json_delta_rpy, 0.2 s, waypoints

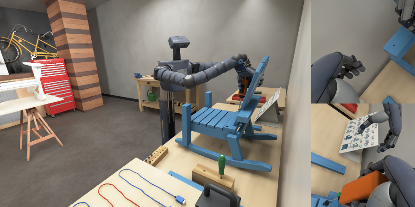R 601 65 411, 6 2 -100, 7 100 3, 37, tips 15 21 124, 22 72 126, 4 75 126, -14 66 121, -27 68 109. L 598 242 399, 0 0 -100, -99 13 0, 73, tips 15 -3 124, 21 -91 126, 4 -91 125, -13 -91 121, -28 -93 108. Base. Camera 1036 -1052 664, -75 59 -30, 63 77 -7

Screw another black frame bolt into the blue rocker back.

{"right": {"position": {"x": 0.5, "y": 0.7, "z": 12.9}, "rotation": {"roll": 0.3, "pitch": 0.0, "yaw": -0.1}, "grip": 0.22, "thumb": {"thumb_x": 3.2, "thumb_y": 32.1, "thumb_z": -10.0}, "index": {"index_x": -1.7, "index_y": -16.3, "index_z": -4.4}, "middle": {"middle_x": 0.0, "middle_y": -15.0, "middle_z": -4.8}, "ring": {"ring_x": -0.2, "ring_y": -1.2, "ring_z": -0.7}, "little": {"little_x": 0.1, "little_y": -0.1, "little_z": 0.0}}, "left": {"position": {"x": 0.4, "y": 0.7, "z": -0.3}, "rotation": {"roll": 0.1, "pitch": -0.3, "yaw": 0.0}, "grip": 0.77, "thumb": {"thumb_x": 0.0, "thumb_y": -0.2, "thumb_z": 0.0}, "index": {"index_x": -0.1, "index_y": -0.2, "index_z": 0.2}, "middle": {"middle_x": 0.0, "middle_y": -0.3, "middle_z": 0.2}, "ring": {"ring_x": 0.0, "ring_y": -0.7, "ring_z": -0.4}, "little": {"little_x": 0.0, "little_y": -0.1, "little_z": 0.2}}, "base": {"forward": 0.0, "left": 0.0, "turn_left": -0.1}}
